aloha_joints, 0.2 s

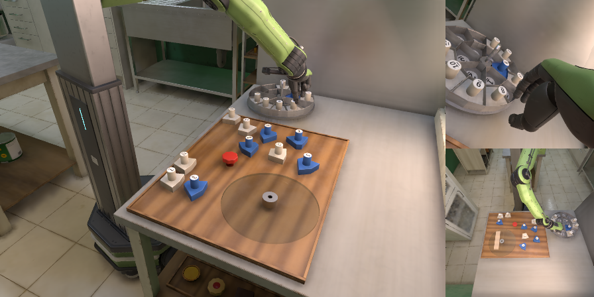R joints -43 77 72 26 60, 349 -582 105, 23 -7 -97, 93 31 20, 28, tips 15 25 124, 24 68 125, 7 69 125, -10 40 66. Torso joints 796. Base. Camera -578 -1065 568, 61 56 -56, 67 -74 -1
[-0.753, 1.345, 1.250, 0.454, 1.052, 0.29, 0.015, 0.025, 0.124, 0.024, 0.068, 0.125, 0.007, 0.069, 0.125, -0.010, 0.040, 0.066, 0.796, 0.000, 0.000, 0.000]

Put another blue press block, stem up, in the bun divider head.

[-0.812, 1.339, 1.093, 0.756, 1.051, 0.29, 0.015, 0.026, 0.124, 0.024, 0.068, 0.125, 0.007, 0.069, 0.125, -0.010, 0.040, 0.066, 0.796, 0.000, 0.000, 0.000]
